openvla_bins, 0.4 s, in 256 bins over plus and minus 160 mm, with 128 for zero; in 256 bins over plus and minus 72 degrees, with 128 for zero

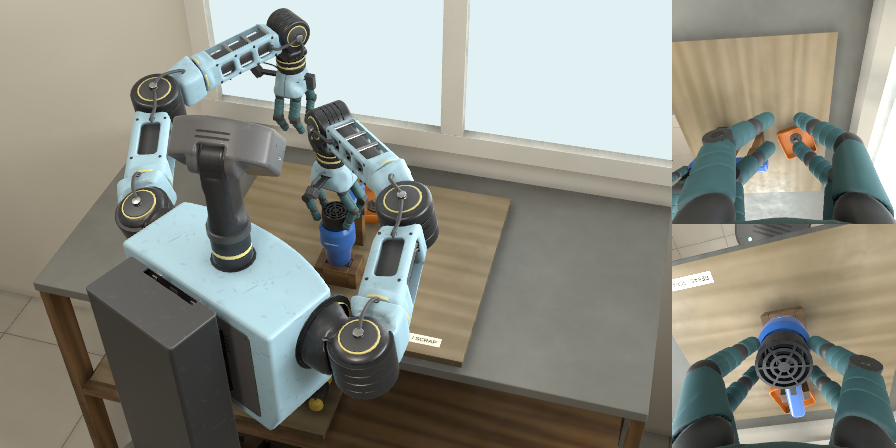R 0 -20 1930, 5 75 66, -88 -28 39, 49, tips 18 -33 131, 19 33 131, -19 34 131, -19 -33 131. L -84 -216 2069, 5 75 66, 37 -62 69, 19, tips 19 17 131, 19 -18 131, -19 -17 131, -19 18 131. Base. Camera 1444, -5 -75 -66

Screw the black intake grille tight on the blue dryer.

128 128 128 124 67 75 119 128 128 128 128 129 128 128 128 128 128 127 128 128 128 128 128 128 128 42 128 128 128 128 128 128 128 128 128 128 128 128 128 128 128
